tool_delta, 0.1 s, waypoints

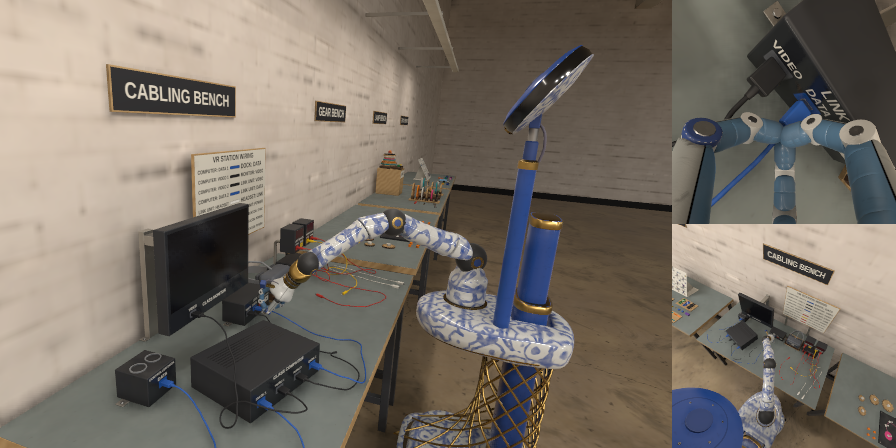R -218 657 1330, -61 77 18, 0 -22 97, 0, tips 0 -9 134, 4 2 132, -8 6 134. Base. Camera 702, 1 24 97, 100 -6 0

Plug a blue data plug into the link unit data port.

R506504506500500500527t500524477i474485469m529482464 B500500500
